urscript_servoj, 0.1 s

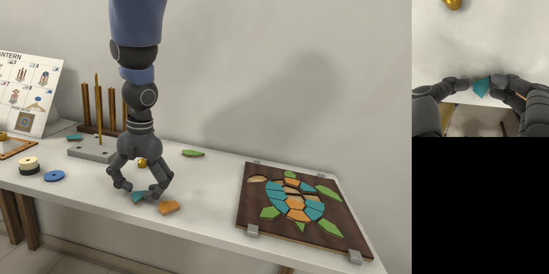R joints -13 129 -29 128 -33 8 -129, 430 -628 13, 0 0 -100, -26 -96 0, 37, tips 0 -31 159, 15 29 160, -15 29 160. Torso joints 639. Base. Camera -91 -711 409, 91 -13 -39, -9 -99 11
servoj([-0.2257, 2.2560, -0.5131, 2.2331, -0.5832, 0.1341, -2.2479])
rq_move(193)
set_thumb([0.000, -0.031, 0.159])
set_index([0.015, 0.029, 0.160])
set_middle([-0.015, 0.029, 0.160])
set_torso([0.639])
set_base([0.000, 0.000, 0.0000])

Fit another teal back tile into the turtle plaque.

servoj([-0.2251, 2.2554, -0.5145, 2.2328, -0.5825, 0.1329, -2.2488])
rq_move(196)
set_thumb([0.000, -0.028, 0.159])
set_index([0.015, 0.027, 0.160])
set_middle([-0.015, 0.026, 0.160])
set_base([0.000, 0.000, -0.0001])
